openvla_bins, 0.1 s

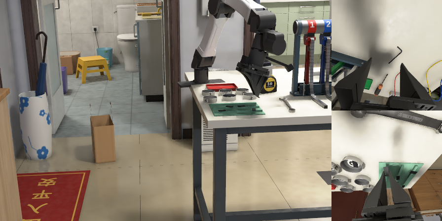R 321 -63 1615, -28 95 17, 32 26 -91, 11. L 860 -240 1853, 3 96 27, 97 -9 21, 75. Camera 457, -3 -96 -29

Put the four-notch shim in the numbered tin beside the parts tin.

113 121 132 130 123 122 29 128 128 128 128 128 128 255
